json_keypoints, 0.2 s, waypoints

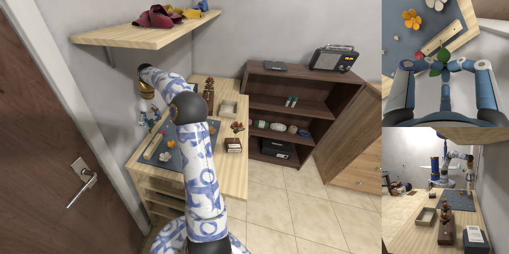R 599 -108 1025, 6 14 -99, 50 85 15, 8, tips 0 -14 133, 11 6 132, -8 6 133. Base. Camera 6 98 1504, 60 -48 -65, -62 -78 0
{"arm": {"points": [591.0, -123.9, 1143.7, 591.7, -119.8, 1022.9, 605.9, -95.6, 1027.2], "thumb": [0.0, -13.6, 132.6], "index": [11.1, 6.3, 132.2], "middle": [-8.4, 5.7, 132.5]}, "base": [0.0, 0.0, 0.000]}

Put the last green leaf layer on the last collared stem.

{"arm": {"points": [590.6, -124.7, 1139.4, 593.3, -117.0, 1019.3, 603.3, -99.9, 1022.3], "thumb": [0.0, -10.4, 130.3], "index": [8.1, 4.3, 130.1], "middle": [-7.3, 3.5, 131.5]}, "base": [0.0, -0.1, 0.000]}
